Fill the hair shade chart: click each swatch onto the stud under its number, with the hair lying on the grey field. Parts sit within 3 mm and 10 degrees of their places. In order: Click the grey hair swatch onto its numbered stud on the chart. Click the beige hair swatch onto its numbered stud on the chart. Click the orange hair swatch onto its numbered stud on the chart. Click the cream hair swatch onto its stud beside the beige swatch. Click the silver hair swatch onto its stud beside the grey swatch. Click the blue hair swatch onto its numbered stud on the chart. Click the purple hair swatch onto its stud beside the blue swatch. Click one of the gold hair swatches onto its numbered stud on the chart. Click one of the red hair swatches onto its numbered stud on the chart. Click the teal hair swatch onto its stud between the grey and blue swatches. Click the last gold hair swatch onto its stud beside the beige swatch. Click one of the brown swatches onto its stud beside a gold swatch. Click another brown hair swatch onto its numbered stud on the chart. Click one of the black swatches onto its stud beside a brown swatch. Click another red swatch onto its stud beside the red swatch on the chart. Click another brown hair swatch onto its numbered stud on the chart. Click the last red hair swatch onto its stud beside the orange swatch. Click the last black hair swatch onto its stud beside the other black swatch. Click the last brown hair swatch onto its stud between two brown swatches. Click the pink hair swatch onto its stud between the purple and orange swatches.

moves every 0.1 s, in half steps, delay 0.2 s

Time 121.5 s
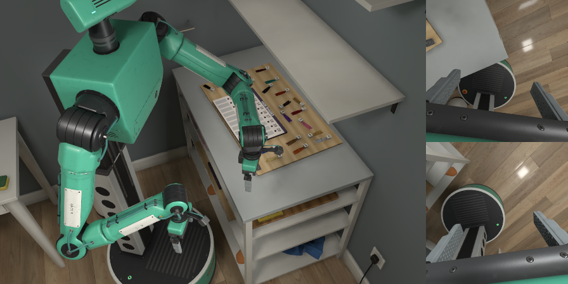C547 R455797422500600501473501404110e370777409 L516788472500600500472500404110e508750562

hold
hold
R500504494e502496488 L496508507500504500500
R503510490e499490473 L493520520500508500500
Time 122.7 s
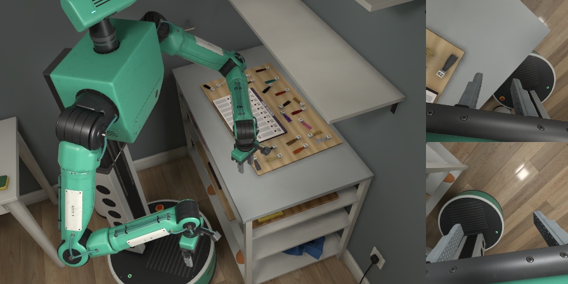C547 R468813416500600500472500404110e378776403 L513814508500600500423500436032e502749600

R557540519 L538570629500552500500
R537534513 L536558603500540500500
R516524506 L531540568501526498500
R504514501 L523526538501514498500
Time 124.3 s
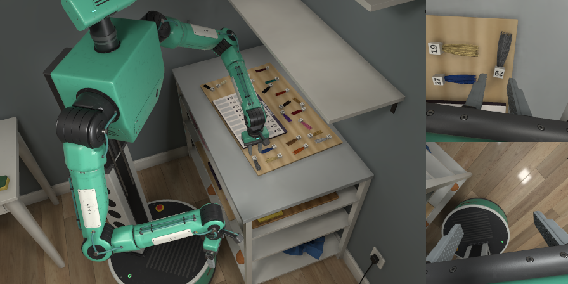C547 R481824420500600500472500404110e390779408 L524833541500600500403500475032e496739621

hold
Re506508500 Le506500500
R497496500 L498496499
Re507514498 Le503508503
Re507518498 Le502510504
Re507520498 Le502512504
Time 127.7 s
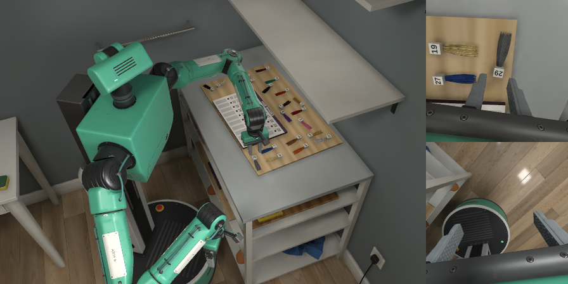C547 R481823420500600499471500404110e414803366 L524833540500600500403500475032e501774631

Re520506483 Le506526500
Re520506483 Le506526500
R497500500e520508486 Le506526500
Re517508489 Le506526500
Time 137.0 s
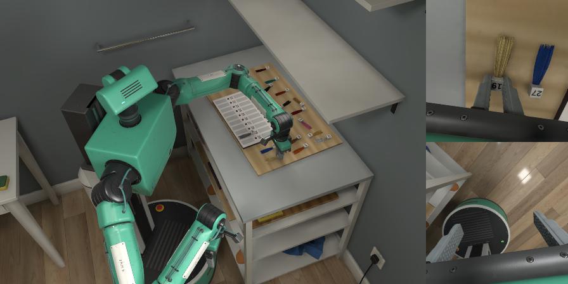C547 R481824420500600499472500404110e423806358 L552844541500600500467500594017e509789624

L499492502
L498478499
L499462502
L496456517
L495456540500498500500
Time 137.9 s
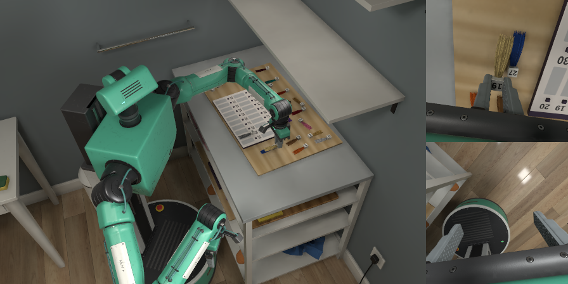C547 R481824420500600499472500404110e423806358 L551833553500600500466500594017e505784631

L490506617500496503500
L491510607500496503500
L491512582
L493508555
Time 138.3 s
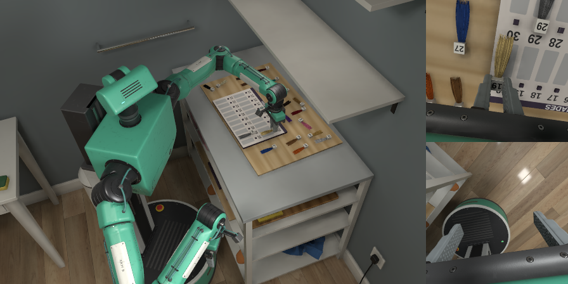C547 R481824420500600499472500404110e423806358 L549834578498600499463500593017e489777646

L497504526
hold
hold
L498498499500498500500
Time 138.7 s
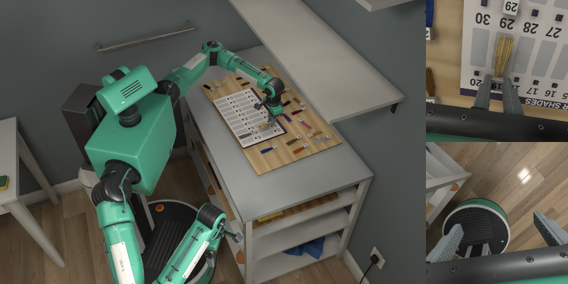C547 R481824420500600499472499404110e423806358 L548836588498600499463500593017e481774652

hold
hold
L497504497
L496510499501498498500
L497514500
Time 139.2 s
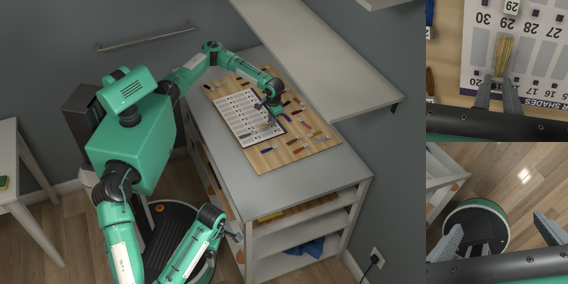C547 R481824420500600499472499404110e423806358 L548836588498600499462500592017e481774652

L497514500
L498516499
L498518499
L498522499
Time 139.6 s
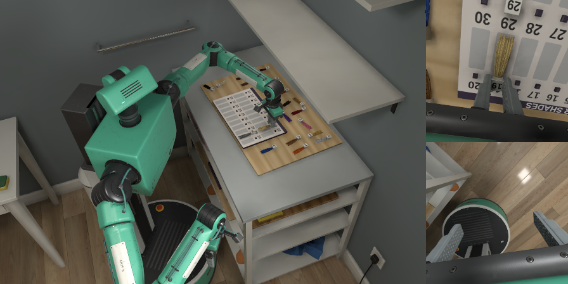C547 R481824420500600499472499404110e423806358 L548839588499600500461500592017e481775652

L498526499
L497528500
L497526500
L497516500
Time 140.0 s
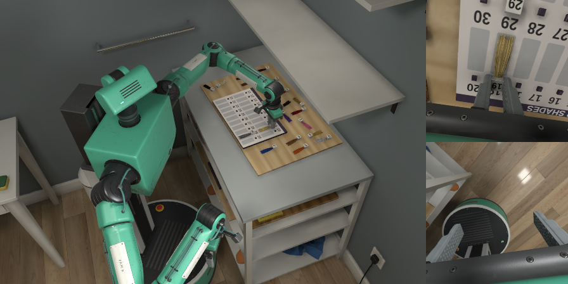C547 R481824420501600499472500404110e423806358 L548841588499600500461500592017e481775651

L497506500
L498498499
L498492499
hold
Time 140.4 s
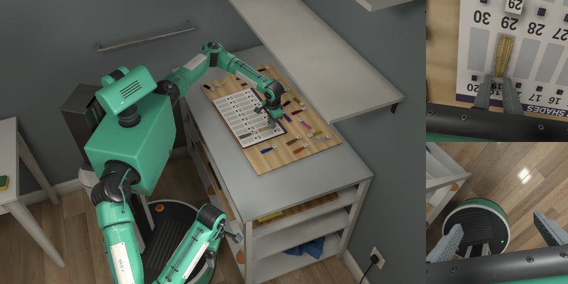C547 R481824420500600499472500404110e423806358 L548841588498600500461499592017e481776651

hold
hold
hold
L498492499498500499510
L497492497498500499508
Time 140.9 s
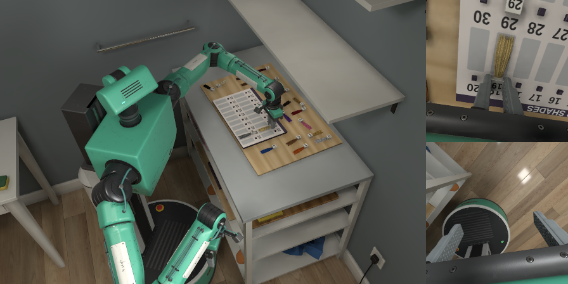C547 R481824420500600499472499404110e423806358 L548841588498600500461499592017e481775651

L497492497500500500500
L497498500
L499494502
L497482500
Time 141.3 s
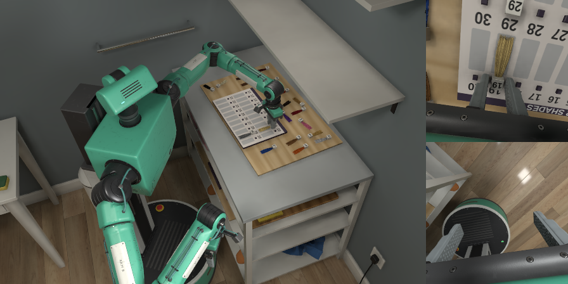C547 R481824420500600499472499404110e423806358 L548840588498600500461500592025e481775651

L500472497
L507470495
L529476490500502500507
L559488479500504500500
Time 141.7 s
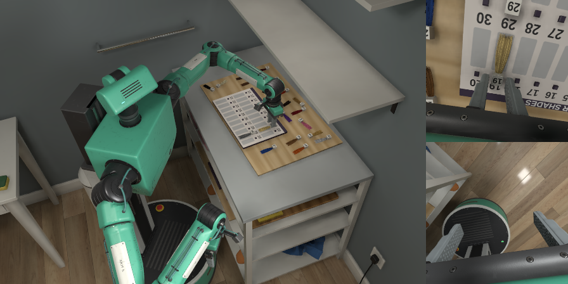C547 R481824420500600499472499404110e423806358 L548836587498600500461500592025e481775652

L588496467500504500500e572524446
L610500459500504497500e588524427
L624498455500506497500e591526414
L630496455500506497500e594520401
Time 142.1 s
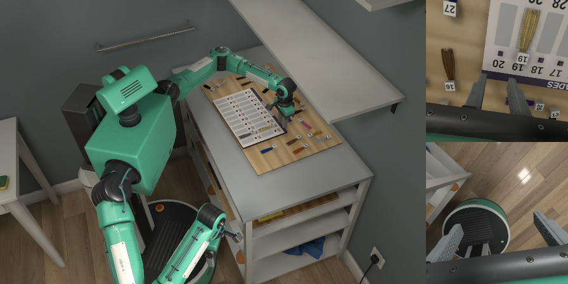C547 R481824420500600499472499404110e423806358 L564834582498600499463500593032e491778645

L630496455500506497500e593510390
L627498455501506498500e586504379
L617502457500506497500e573500379
L599506463501506496500e560494386
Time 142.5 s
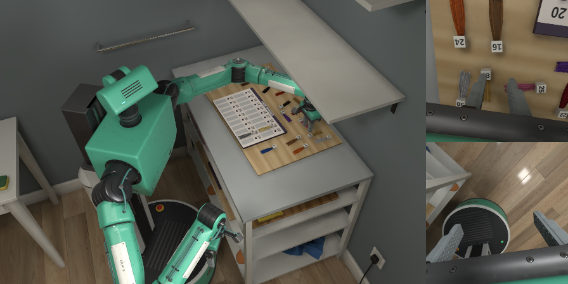C547 R481824420500600499472499404110e423806358 L595834572498600499468500595032e515782618

L572508474
L495498509500502503500
hold
L498500499500500503500
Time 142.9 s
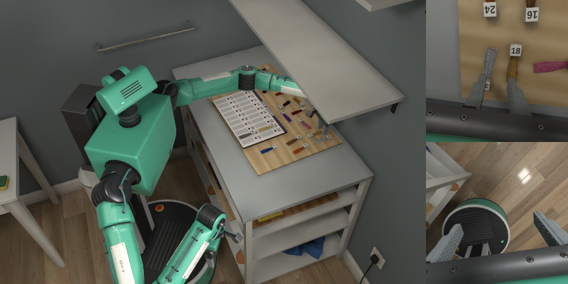C547 R481823420500600499472499404110e423806358 L605834569500600499469501595032e520781609

hold
hold
L485496493500496500500
L470498483500492500500
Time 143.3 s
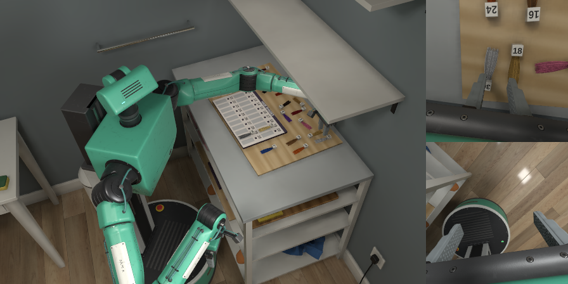C547 R481824420500600499472500404110e423806358 L605835568499600499469501595032e521781608

L451498472500488500500
L437500460501482498500
L431502458503480500500
L434504457502482501500
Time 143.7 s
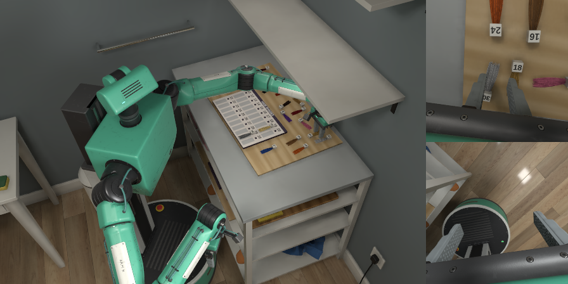C547 R481824420500600499472500404110e423806358 L596835562500600499461501592032e517783614

L446506468500484500500
L462504476500488500500
L479502488
hold
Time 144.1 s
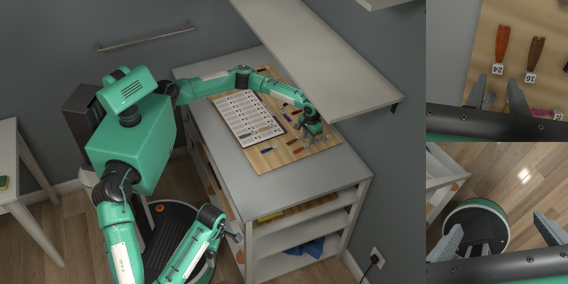C547 R481824420500600499472500404110e423806358 L584836555500600500450500587032e515786617

L497498500
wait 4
L499496502
hold
hold
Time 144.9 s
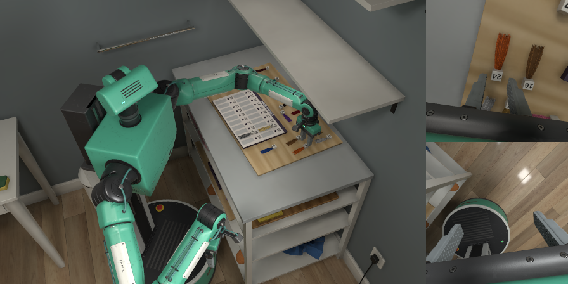C547 R481824420500600499472500404110e423806358 L584836554499600500450500586032e515786617

hold
L497508500
L497520497498500499500
L497530497
L498532499
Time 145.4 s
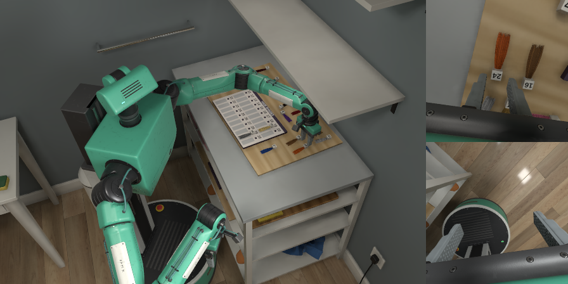C547 R481824420500600499472500404110e423806358 L583837555499600500450500586032e514787617

L497526500
L499514502501500498468
hold
L497500500500500500500
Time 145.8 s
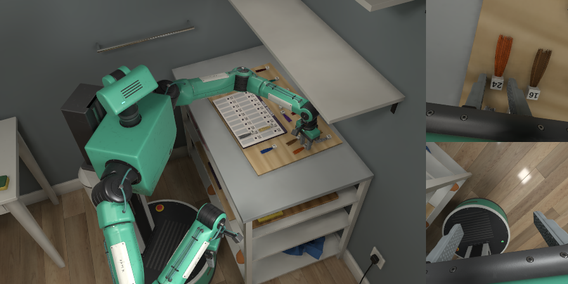C547 R481824420500600499472499404110e423806358 L583843554500600499450500586032e514789617

hold
hold
L500496500
L500492500
L497476500
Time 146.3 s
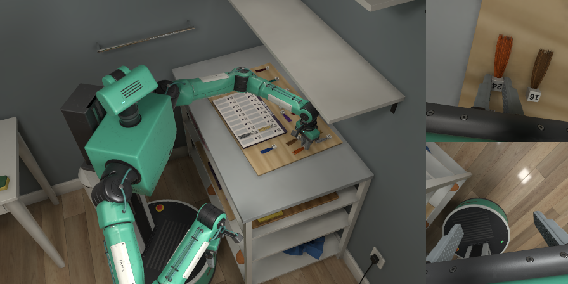C547 R481824420500600499472500404110e423806358 L583844554500600500450500586017e514789617

L496462502e504482501
L493454505e503476505
L483456511
L461468530500502500500
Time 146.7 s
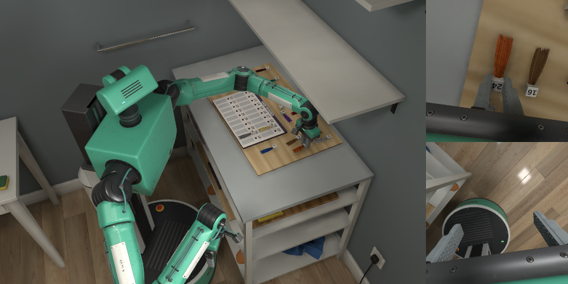C547 R481824420500600499472499404110e423806358 L583838555500600500450500586017e514785618

L438482552500504500500
L415494572499504502500
L401496586499504502500
L391498592499506502500
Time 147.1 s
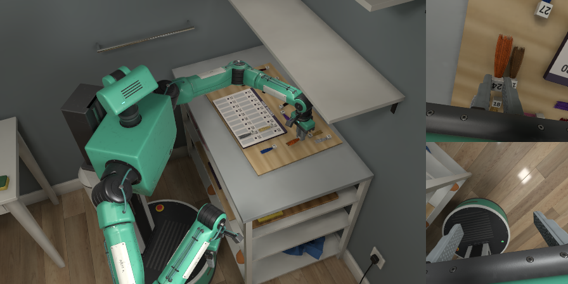C547 R481824420500600499472500404110e423806358 L574833563500600500451500587017e505783631

L389500592500506503500
L390500593500506503500
L390498593500506503500
L389498595500506503500
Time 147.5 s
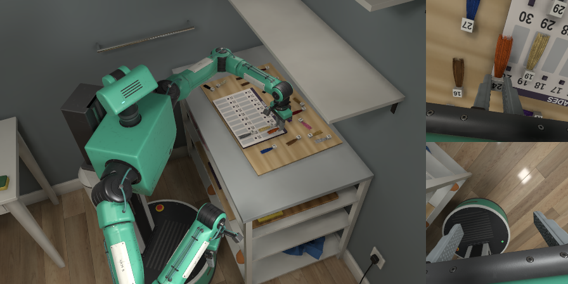C547 R481824420500600499472500404110e423806358 L551833582500600499455500589017e482775651

L390500593499506502500
L390500593499506502500
L394500588502506501500e374424525
L406506578502504501500
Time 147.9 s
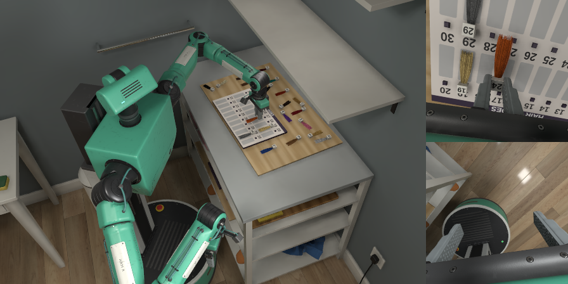C547 R481824420500600499472499404110e423806358 L527833602499600499459501591017e454758662

L426510560499504502500
L454510539
L478508520
L491506508
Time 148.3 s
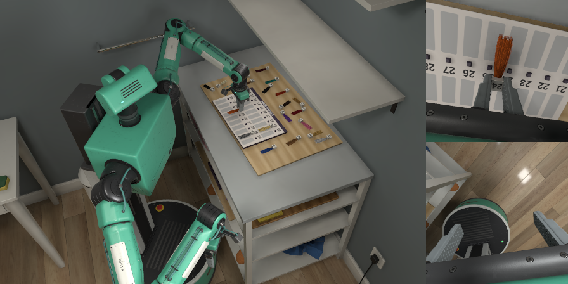C547 R481824420500600499472499404110e423806358 L509835617498600499462501592017e435746663

hold
hold
hold
hold
